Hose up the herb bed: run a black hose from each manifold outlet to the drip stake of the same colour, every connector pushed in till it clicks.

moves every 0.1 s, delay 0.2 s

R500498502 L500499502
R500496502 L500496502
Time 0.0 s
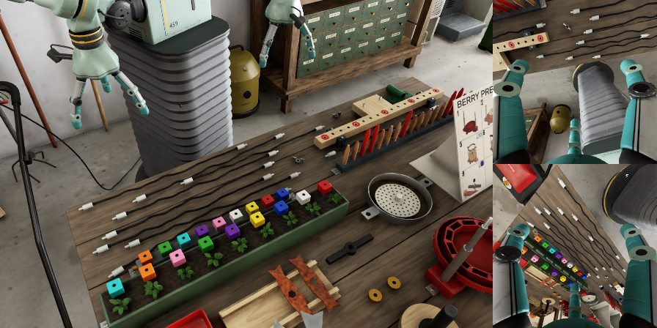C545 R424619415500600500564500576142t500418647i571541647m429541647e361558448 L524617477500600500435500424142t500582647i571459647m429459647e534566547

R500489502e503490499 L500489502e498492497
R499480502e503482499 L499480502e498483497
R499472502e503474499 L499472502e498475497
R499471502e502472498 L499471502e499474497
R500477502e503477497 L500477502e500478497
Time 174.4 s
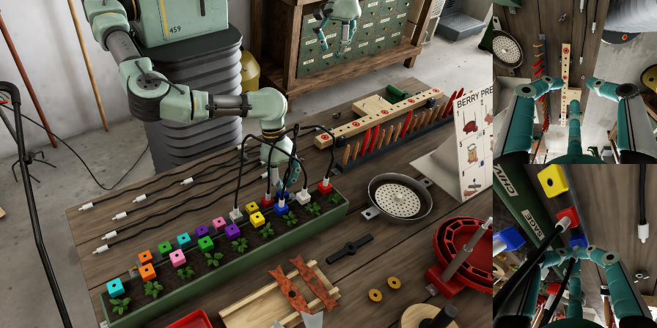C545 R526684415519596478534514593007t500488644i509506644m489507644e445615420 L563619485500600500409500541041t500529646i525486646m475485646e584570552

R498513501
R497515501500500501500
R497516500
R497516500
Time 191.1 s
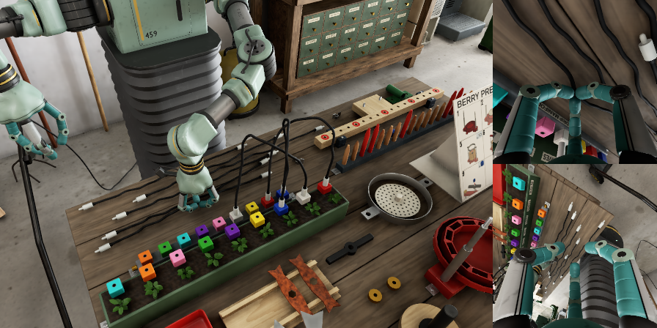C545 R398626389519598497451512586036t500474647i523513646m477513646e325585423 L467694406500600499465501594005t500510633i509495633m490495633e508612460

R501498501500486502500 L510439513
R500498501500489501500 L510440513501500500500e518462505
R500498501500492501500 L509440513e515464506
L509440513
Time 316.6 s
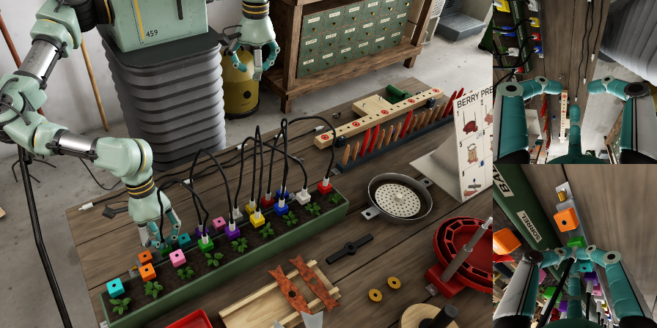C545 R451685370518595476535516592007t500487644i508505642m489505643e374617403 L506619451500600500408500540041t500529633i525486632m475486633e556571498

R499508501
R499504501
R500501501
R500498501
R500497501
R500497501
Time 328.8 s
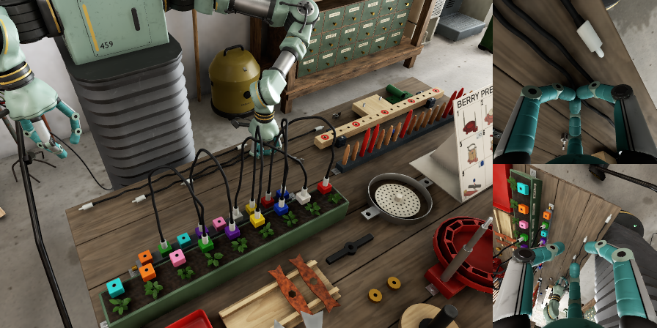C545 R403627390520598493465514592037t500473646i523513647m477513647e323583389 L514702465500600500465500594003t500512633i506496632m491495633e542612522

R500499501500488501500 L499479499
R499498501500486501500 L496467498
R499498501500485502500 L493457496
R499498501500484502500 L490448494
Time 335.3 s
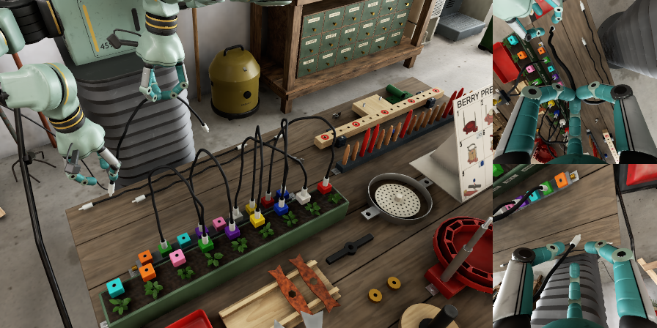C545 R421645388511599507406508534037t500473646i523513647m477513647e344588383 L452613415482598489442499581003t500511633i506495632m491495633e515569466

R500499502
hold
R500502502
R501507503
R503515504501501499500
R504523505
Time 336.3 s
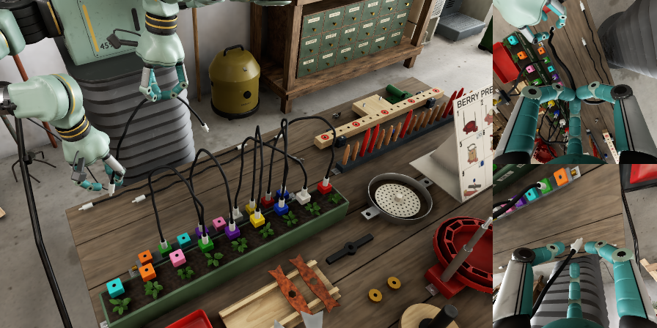C545 R422653389512599508407509534037t500473646i523513647m477513646e344594382 L453613415482598489442499581003t500511633i506495632m491495633e515569466

hold
hold
Rt500507500i493496500m507496500
Rt500511500i490494500m510494500
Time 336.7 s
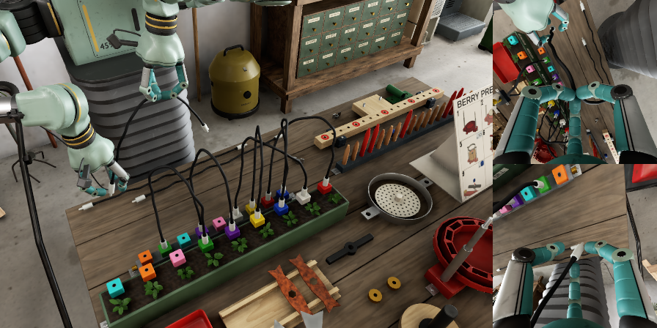C545 R423656390512599508407509534037t500473646i523513647m477513647e345595382 L453613415482598489442499581003t500511633i506495632m491495633e515569466

Rt500510501i491495500m509495500
Rt500507497i490494495m510495495
Rt500502500i498499500m503499500
Rt500508497i490494495m510494495
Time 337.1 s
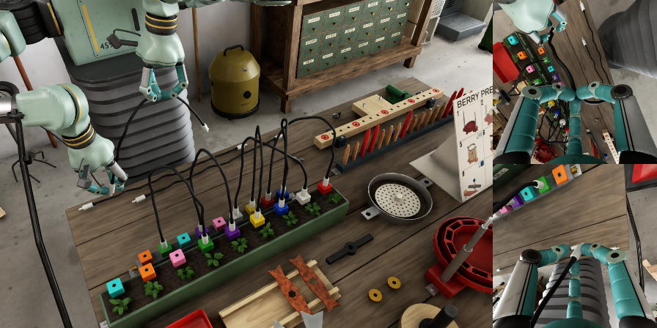C545 R423656390512599508407509534016t500484647i514508647m486508647e345595382 L453613415482598489442499581003t500511633i506495632m491495633e515569466

Rt500516492i480489488m519489488
Rt500522487i473485479m527484479
Rt500526483i469483473m531482473
Rt500526482i469483472m532481471 Lt500492495
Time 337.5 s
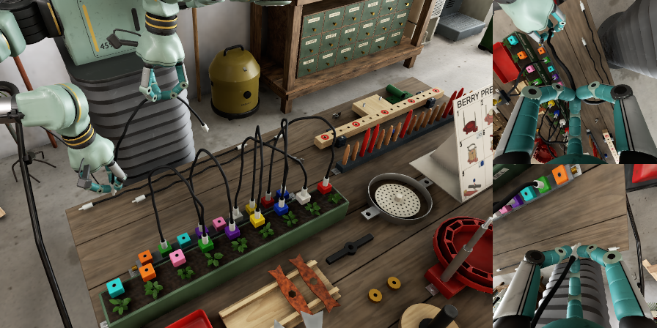C545 R423656390512599508407509534009t500487645i511506645m489506645e345595382 L453613415482598489442499581003t500511633i506495632m491495633e515569466

hold
Ri469482472
Rt500525483
hold
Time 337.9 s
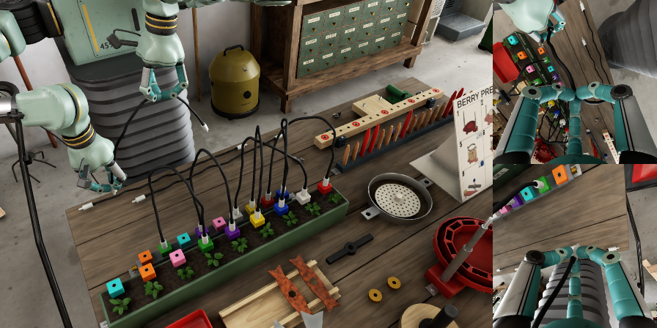C545 R423656390512599508407509534007t500488644i510506645m490507645e345595382 L453613415482598489442499581003t500511633i506495632m491495633e515569466

hold
R502498495501502499500 L499499496500496502500
R504496486502504498500 L497500489500493505500
R508494474503507496500 L495500479500487509500
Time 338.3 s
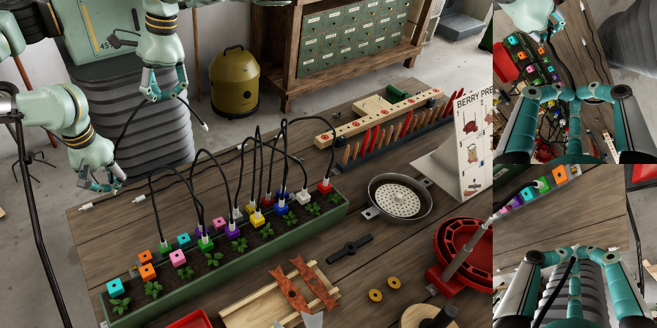C545 R423656390512599508407509534007t500488644i510505645m490507645e345595382 L453613415482598489442499581003t500511633i506495632m491495633e515569466

R511493464504510495500 L493501471500483512500
R514492458504512495500 L492501466500480514500
R515491455504513494500 L491502464500479514500
R516491455504513494500 L492502465500478514500
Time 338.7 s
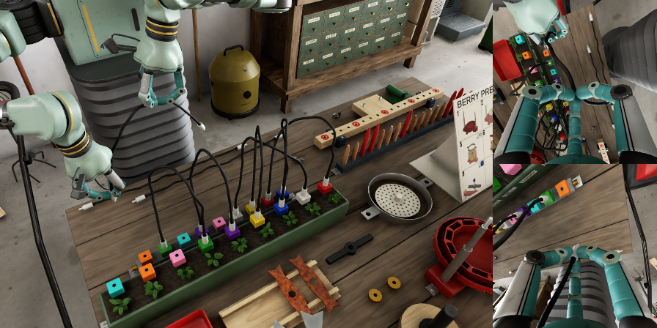C545 R426654380517598511411511543007t500488644i510505645m490507645e345596382 L450613406474595486430491571003t500511633i506495632m491495633e514574463

R518491455504512495500 L493502468500478513500
R525493456502509496500 L497504476502478512500
R533495457 L502506484504479510500m510506492
R540497459500502499500 L507508490505480508500
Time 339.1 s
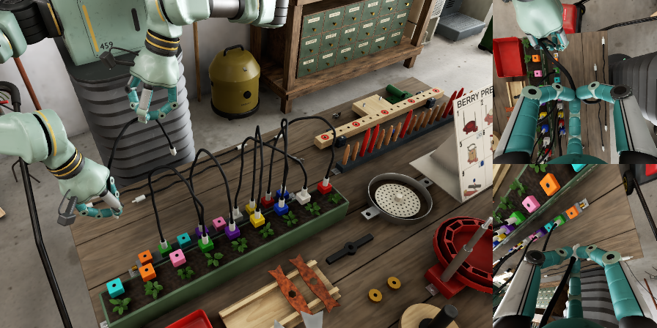C545 R430652367524596513417513554007t500488644i510505645m490507645e348596382 L448614396465592480419481555003t500511633i506495632m491495633e512579460

R545499463 L510509495506480507500
R549502475i468483472m531479471 L511509496507480506500
R551505489 L510509497508480506500e501515499
R551509503 L510509498508481506500
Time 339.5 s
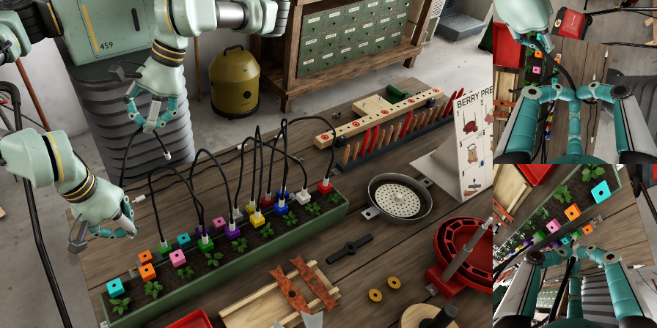C545 R445652353525596513419513557007t500488644i510505645m490506645e369595382 L450617392462589477410470532003t500511633i506495632m491495633e513585460

R548514511 L509509498508481506500
R536519512 L510509498508481506500
R523523510 L510510497508481506500
R510523506 L510509497508481505500
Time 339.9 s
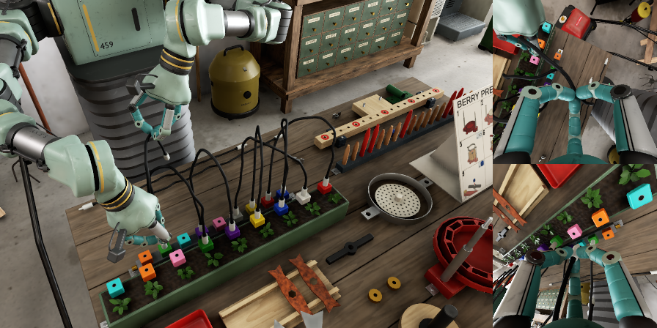C545 R460656354525596513419514557007t500488644i509506645m489506645e386597385 L453620391460589477408462510003t500511633i506495632m491495633e514589460

R503520503 L508509497507482505500
R500513502 L506506498505485504500
R499507502 L504504499504490503500
hold
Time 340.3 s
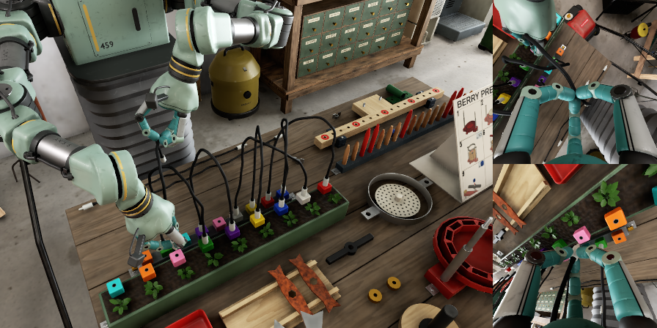C545 R463663354525596513419514557007t500488644i509506645m489506645e388601387 L456624389460589476411457489003t500511633i506495632m491495633e515592461

R499500502
L500499502500499500500
hold
hold
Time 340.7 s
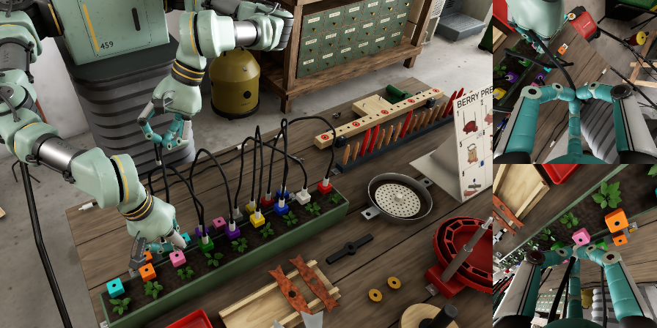C545 R463664355525596512419514557007t500488644i509506645m489506645e388602387 L457624389460588476412456483003t500511633i506495632m491495633e515593461

hold
hold
hold
hold
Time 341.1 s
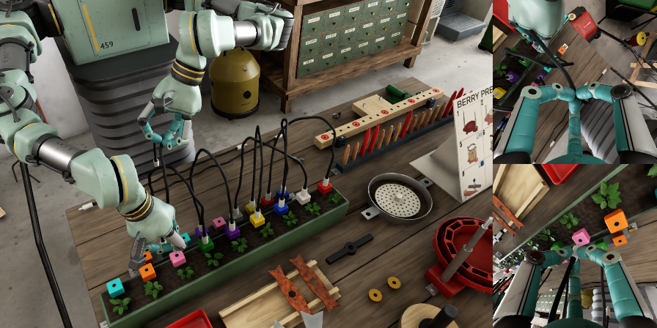C545 R463664354525596512419514557007t500488644i509506645m489506645e388602387 L457624389460588476412456483003t500511633i506495632m491495633e515593461

R498498503 L499499501
hold
hold
R499498502
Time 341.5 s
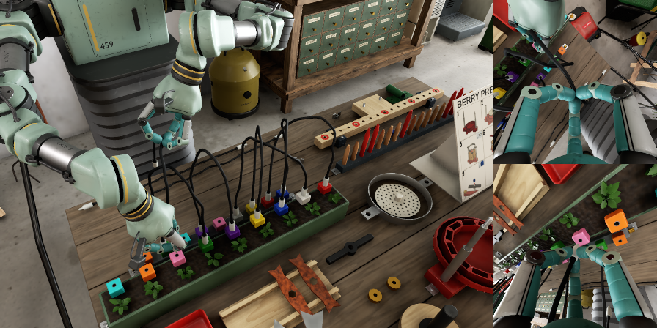C545 R463664355525596512419514557007t500488644i509506645m489506645e388602387 L457624389460588476412456483003t500511633i506495632m491495633e515593461

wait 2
R499500502
R499502501499501500500
R499506501
R498508501t499524484i469483472m532480470
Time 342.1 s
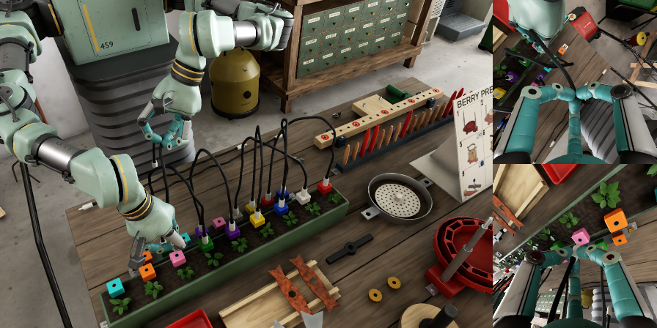C545 R463664355525596512419514557007t500488644i509506645m489506645e388602387 L457624389460588476412456483003t500511633i506495632m491495633e515593461

R498509502
R499509502
R499508502
R499506502
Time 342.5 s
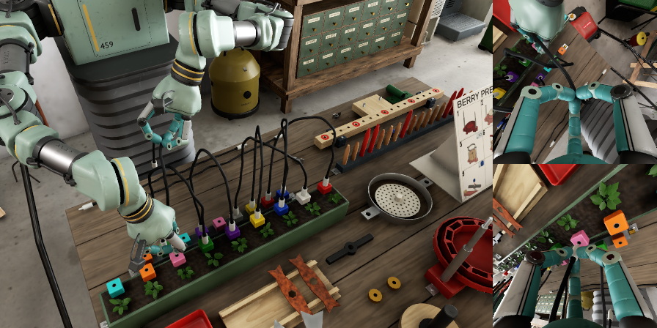C545 R462667354525596512419514557007t500488644i509505644m489506645e388603387 L457624389460588476412456483003t500511633i506495632m491495633e515593461

hold
R499502502
hold
hold
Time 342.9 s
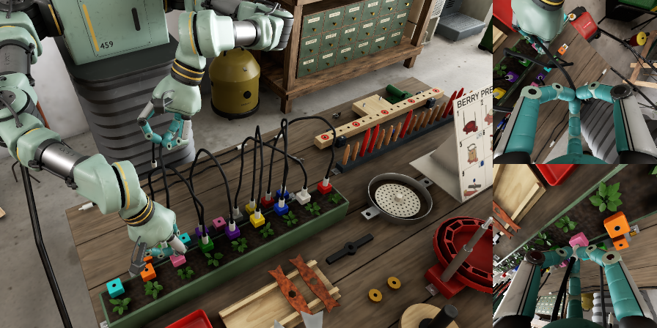C545 R462668355526596511419515557007t500488644i509505644m489506645e388604387 L457624389460588476412456483003t500511633i506495632m491495633e515593461

R499502502 L500503501
L500506501
R499504502 L500508501
R499506502 L500507501
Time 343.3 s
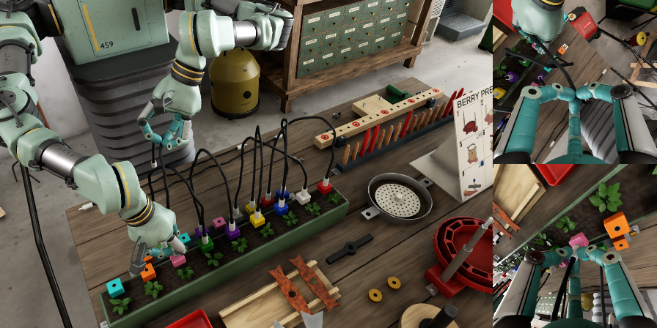C545 R462668354526596511419515557007t500488644i509505644m489506644e388604387 L457625389460588476412456483003t500511633i506495632m491495633e515593461

R499509503
R499510503
R499513504
R499515504
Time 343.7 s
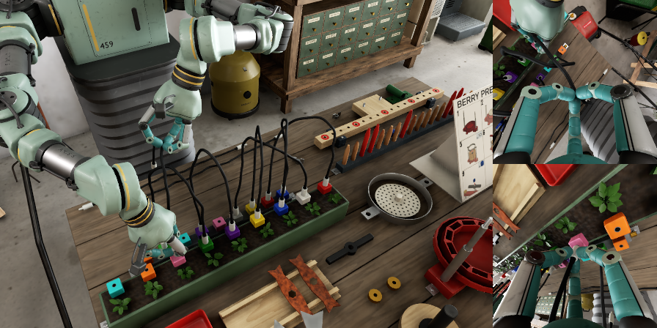C545 R462669354526596511419515557007t500488644i509505644m489506644e388605387 L457627389460588476412456483003t500511633i506495632m491495633e515594462

R500516504
R500516504t500526482i469483472m532482472
hold
hold
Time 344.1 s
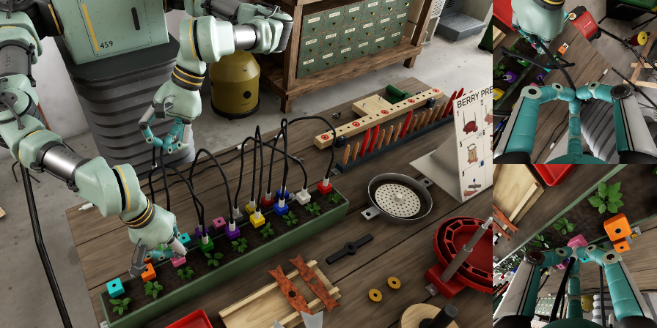C545 R462671355526596511420515557007t500488644i509505644m489505644e388606387 L457627389460588476412456483003t500511633i506495632m491495633e515595462

hold
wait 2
L501500500
L501500499
hold
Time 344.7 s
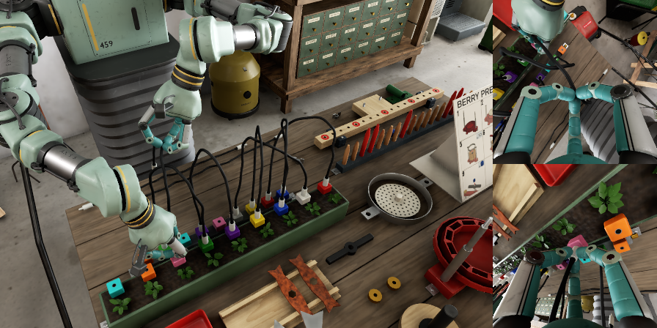C545 R462671355526596511420515557007t500488644i509505644m489505644e389606387 L457627389460588476412456483003t500511633i506495632m491495633e515595461

hold
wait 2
R500510503
R500507503
R500504503
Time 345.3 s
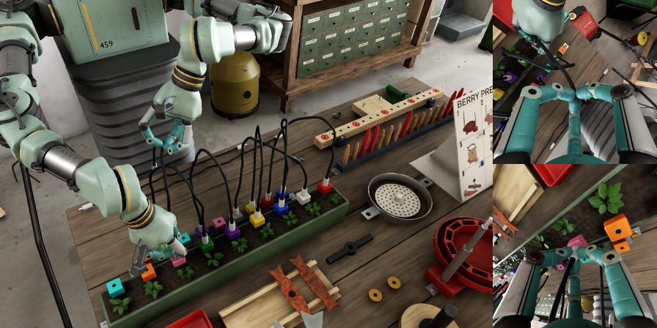C545 R462671355526596511420515557007t500488644i509505644m489505644e389606387 L457627389460588476412456483003t500511633i506495632m491495633e515595461

R499501502
R499499502
R499497502
R499496502
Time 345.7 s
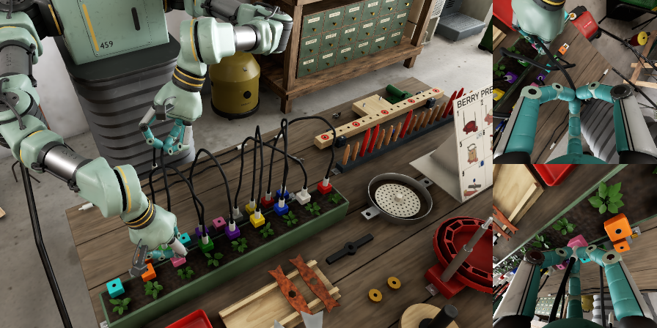C545 R462671355525596511419515557007t500488644i509505644m489506644e389606387 L457628389460588476412456483003t500511633i506495632m491495633e515595461

hold
hold
hold
hold
Rt500514493i482490488m518489488
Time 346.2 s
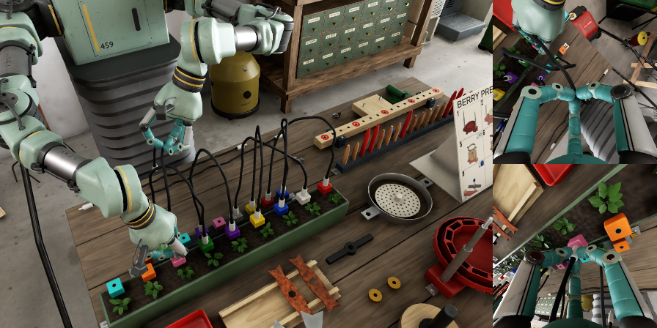C545 R462671355525596512419514557007t500488644i509505644m490506644e388605387 L457627389460588476412456483003t500511633i506495632m491495633e515595462

Rt500499500i499500500m501500500
Rt500499500i501501500m499500500
Rt500498499i502501499m498501499
Rt500497499i502501499m498501499
Rt500493500i507504500m494503500
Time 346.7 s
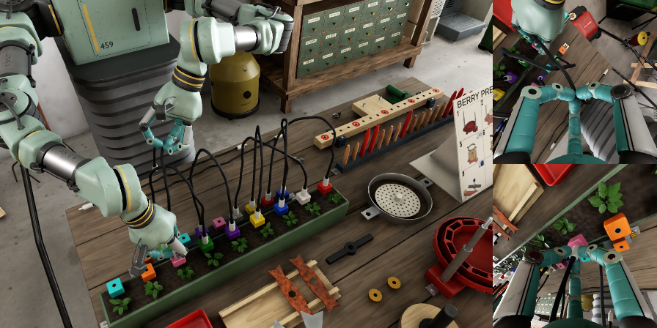C545 R462670354525596511419514557013t500485645i511507645m487508645e388605387 L457627389460588476412456483003t500511633i506495632m491495633e515595462

Rt500492501i508504501m493504501
Rt500495502i507504502
Rt500497501m497502501
Rt500499501m498501501
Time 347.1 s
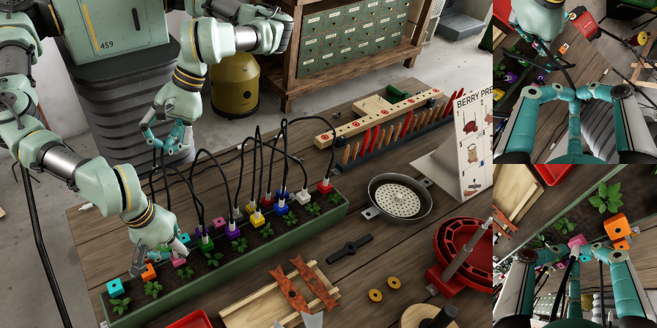C545 R462670354525596512419514557028t500477645i519511645m481511646e388605387 L457627389460588476412456483003t500511633i506495632m491495633e515595462

R499496502t500499501
R498491501i501501500
R495482500t500497500i503502500m498501500
R488474497
R479467494500501501500m498501500
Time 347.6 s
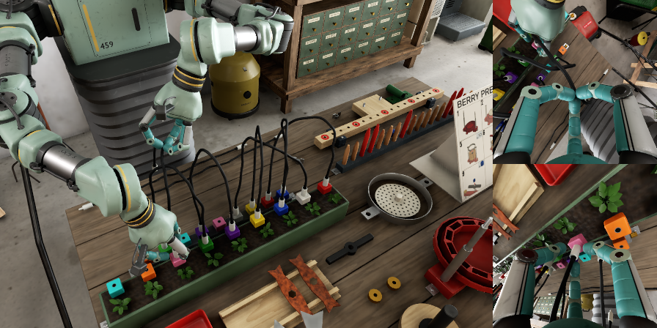C545 R462669354525596512419514557032t500476647i521512646m479512646e388604387 L457627389460588476412456483003t500511633i506495632m491495633e515595462

R468465489501502501500
R459464487502502502500 L499498501501499500500
R451465486504503502500 L499498501501497501500
R446467492505504503500 L497498500503493502500
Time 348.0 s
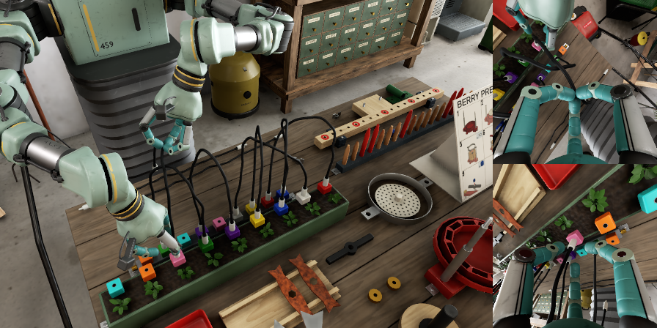C545 R456660352525596511420514558037t500473646i523513646m477513646e380598384 L457627389460588476412456483003t500511633i506495632m491495633e515595461

R442471501505505503500 L496498499505487504500
R440476515505504503500 L494498498508483505500
R440481527505504503500 L493498498509480506500
R440486536505504503500 L493497498510479506500
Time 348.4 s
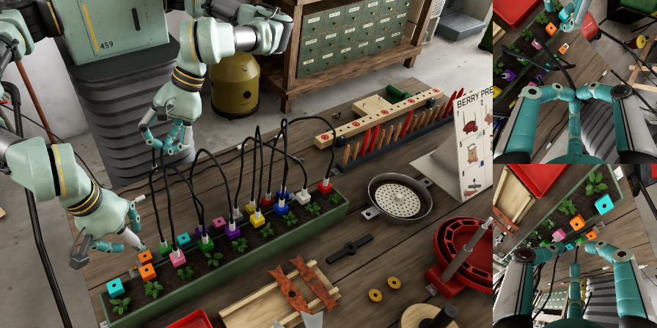C545 R440650349523596515422509562037t500473646i523513646m477513646e365592382 L456627388460588476415454475003t500511633i506495632m491495633e514595461

R441488540505504503500 L493497498510478506500
R443489543504504503500 L494497498510477506500
R447489546504503503500 L494498498510477506500
R454490552505504503500 L494498498510478506500
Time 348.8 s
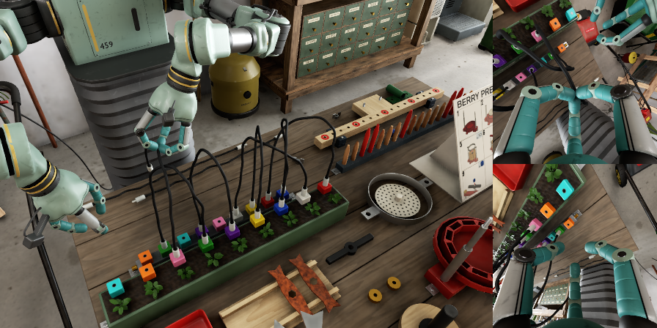C545 R421646359521596518425504566037t500473646i523513646m477513646e343590383 L454627387460588476426453451003t500511633i506495632m491494633e512595459

R462491558506504503500 L494497497510478506500e490505492
R469492563507505503500 L494497497510478506500e489506491
R473492566507505504500 L494497497510478506500
R475492565506505504500 L494497498510478506500
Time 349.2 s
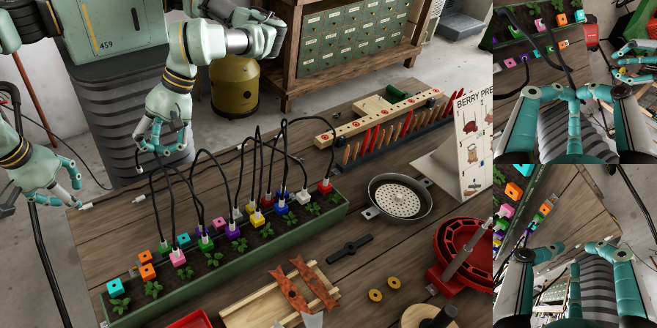C545 R407643372519596521427499569037t500473646i523513646m477513646e330590386 L452627386460588476441455433003t500511633i506495632m492494633e511596458

R477493561506505504500 L494497498509478506500
R482495549505504503500 L494498499509480505500
R488496532 L495498499507483504500
R494497517 L496498499505488503500
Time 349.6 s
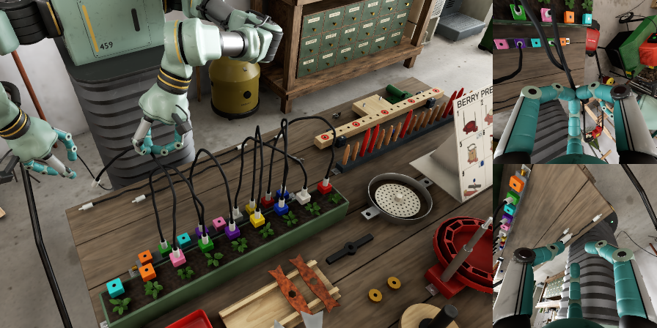C545 R398641394517595527432491573037t500473646i523513646m477513646e318591391 L450626385460588476465461415003t500511633i506495632m492494633e508598455

hold
hold
hold
hold
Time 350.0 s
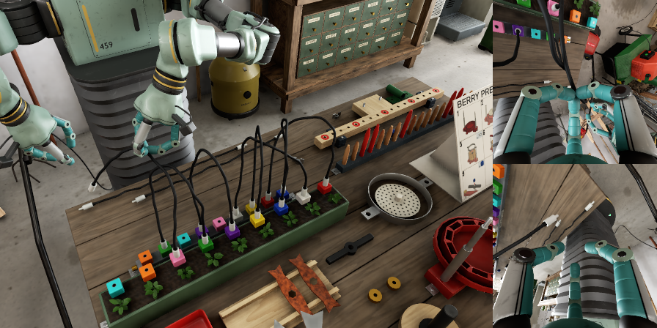C545 R396641400516594529433489574037t500473646i523513646m477513646e316592392 L449626384460589476478465409003t500511633i506495632m492494633e507598455

hold
hold
R501499501 L501498503
R502499501
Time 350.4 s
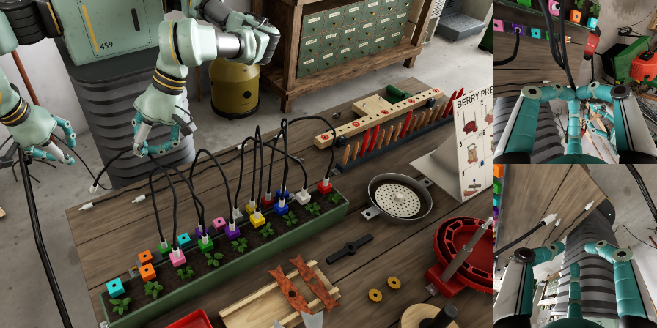C545 R396641400516594529433489574037t500473646i523513646m477513646e316592392 L449626384460588476478465409003t500511633i506495632m492494633e507598455

hold
L500498503
hold
hold
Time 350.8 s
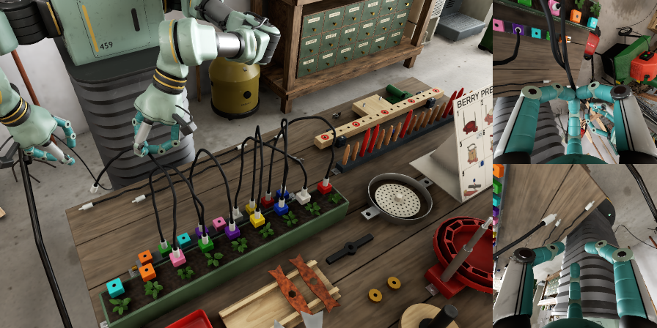C545 R396641400516594529433489573037t500473646i523513646m477513646e317592392 L449626384460588476478465409003t500511633i506495632m492494633e507598455

hold
R504500499498503502500
R509501496496507504500
R517503492493512508500
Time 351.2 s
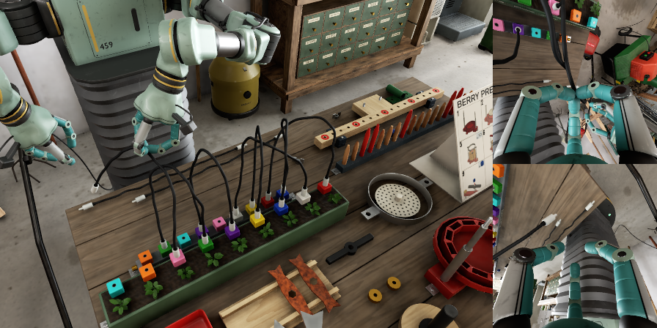C545 R396641400516594529433489574037t500473646i523513646m477513646e317592392 L449626384460588476478465409003t500511633i506495632m492494633e507598455

R523504488490516510500
R527504486488518512500
R528505485488519512500
R527509487489518511500
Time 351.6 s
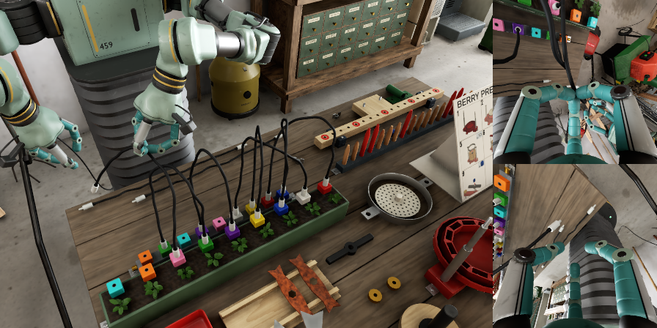C545 R401642397512597520444490582037t500473646i523513646m477513646e326590388 L449626384460588476478465409003t500511633i506495632m492494633e507598455

R524513489490516509500
R518516493493511506500
R512517497495506504500
R506513500
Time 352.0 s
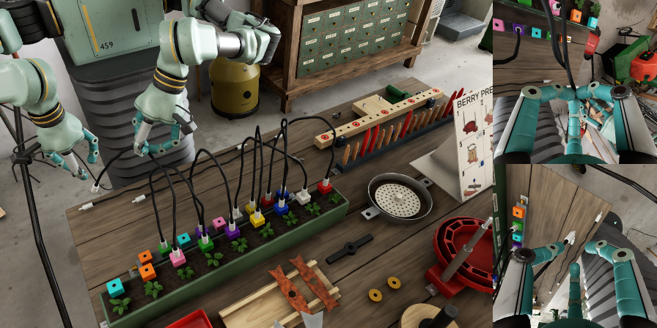C545 R409646392503600508461494592037t500473646i523513646m477513646e338589384 L449626384460588476478465409003t500511633i506495632m492494633e507598455

R503507501
hold
hold
hold
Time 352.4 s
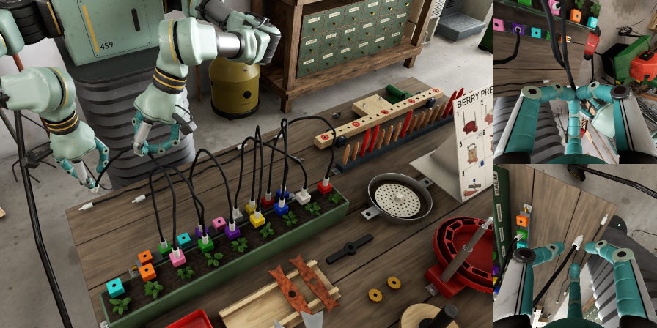C545 R411650391500600505465496593037t500473646i523513646m477513646e340591383 L449626384460588476478465409003t500511633i506495632m492494633e507598455

R501505502
R501511503
R501521505501500499500
R500525505
R500525505
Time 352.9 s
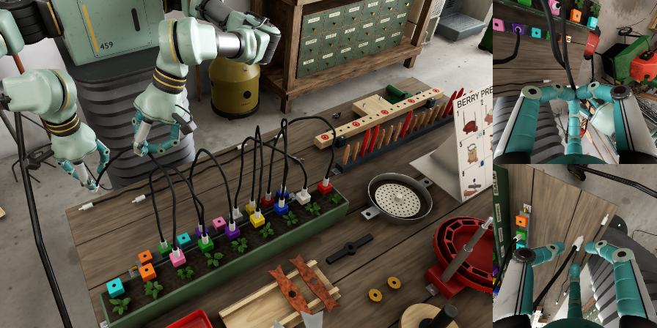C545 R411651391500600505465496593037t500473646i523513646m477513646e340592383 L449625384460588476478465409003t500511633i506495632m492494633e507598455

R500519503
R500511503
hold
hold
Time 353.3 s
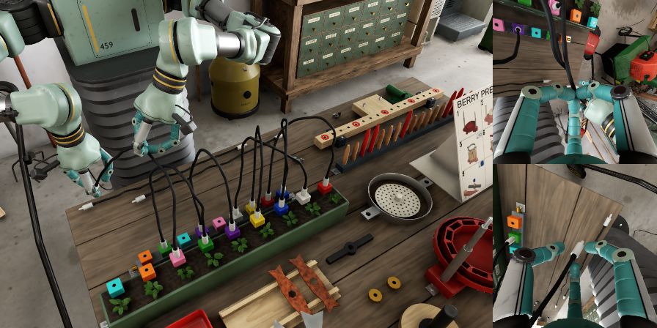C545 R411660392501600506464495593037t500473646i523513646m477513646e340597383 L449626384460588476478465409003t500511633i506495632m492494633e507598455

Rt500504500i497498500m503498500
Rt500511500i490494500m510494500
Rt500511500
Rt500507497i490494496m510494496
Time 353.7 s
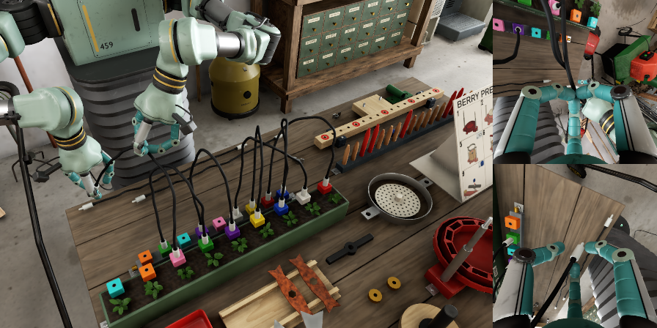C545 R411661392501600506464495593033t500476646i522513646m478512647e340598383 L449626384460588476478465409003t500511633i506495632m492494633e507598455

Rt500502500i498499500m502499500
Rt500507498i491495496m509495496
Rt500517492i480488487m521488487
Rt500526483i469482474m531482473
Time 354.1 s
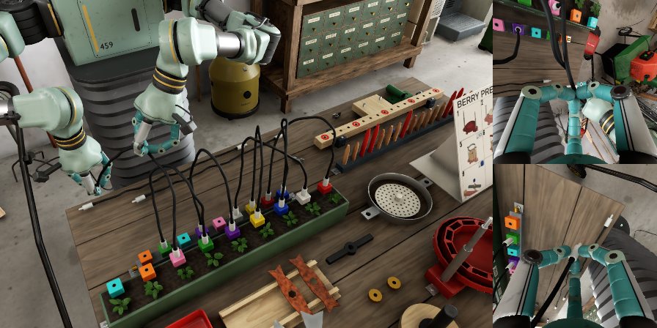C545 R411660392501600506464495593014t500484646i513507645m487507646e340598383 L449626384460588476478465409003t500511633i506495632m492494633e507598455

Rt500525483m530482474
Rt500525483i470483473m530482473
Rt500525483
Rm530481473
